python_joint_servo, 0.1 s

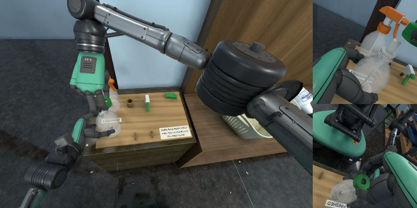R joints 112 -3 -81 50 112 -108 -111, 554 73 647, 0 0 -100, -98 18 0, 28, tips 15 24 124, 24 67 125, 6 68 125, -10 43 56, -22 42 51. L joints 7 16 -11 122 15 -30 65, 552 98 509, 39 -75 -53, -88 -47 2, 70, tips 15 -5 125, 24 -90 125, 7 -90 125, -10 -43 55, -22 -42 51. Torso joints 7. Base. Head -10 25. Camera 307 -16 976, 55 -16 -82, -15 -98 9
right.servo_j([1.961, -0.060, -1.415, 0.879, 1.956, -1.878, -1.930])
right.gripper.move(0.028)
right.move_thumb(0.015, 0.024, 0.124)
right.move_index(0.024, 0.067, 0.125)
right.move_middle(0.006, 0.068, 0.125)
right.move_ring(-0.010, 0.043, 0.056)
right.move_little(-0.022, 0.042, 0.051)
left.servo_j([0.115, 0.284, -0.193, 2.126, 0.263, -0.531, 1.130])
left.gripper.move(0.070)
left.move_thumb(0.015, -0.005, 0.125)
left.move_index(0.024, -0.090, 0.125)
left.move_middle(0.007, -0.090, 0.125)
left.move_ring(-0.010, -0.043, 0.055)
left.move_little(-0.022, -0.042, 0.051)
torso.move(0.007)
base.move(0.000, 0.000, 0.000)
head.move(-0.174, 0.438)

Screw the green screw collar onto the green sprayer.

right.servo_j([2.009, -0.144, -1.504, 0.777, 2.019, -1.882, -2.022])
right.gripper.move(0.013)
right.move_thumb(0.017, 0.044, 0.119)
right.move_index(0.023, 0.058, 0.123)
right.move_middle(0.006, 0.057, 0.121)
left.servo_j([0.117, 0.284, -0.193, 2.130, 0.263, -0.535, 1.130])
left.gripper.move(0.055)
left.move_thumb(0.016, -0.027, 0.123)
left.move_index(0.023, -0.081, 0.125)
left.move_middle(0.007, -0.079, 0.124)
left.move_ring(-0.010, -0.044, 0.055)
left.move_little(-0.021, -0.042, 0.051)
torso.move(0.006)
